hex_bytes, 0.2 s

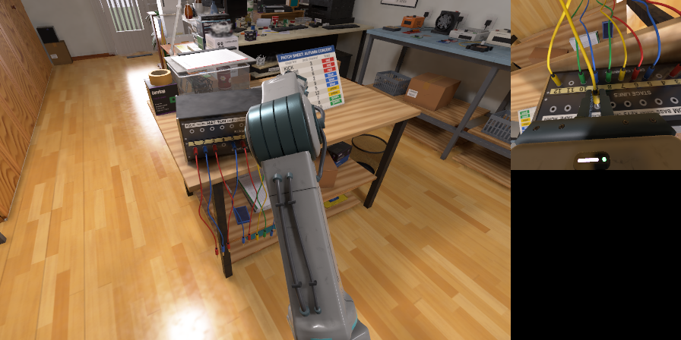R 65 437 777, -14 84 52, -97 0 -26, 13. Base. Head -11 39. Camera 1315, 0 63 78, 100 0 0

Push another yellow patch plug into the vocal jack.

7CC7FF82A800800800FFF800800800800800
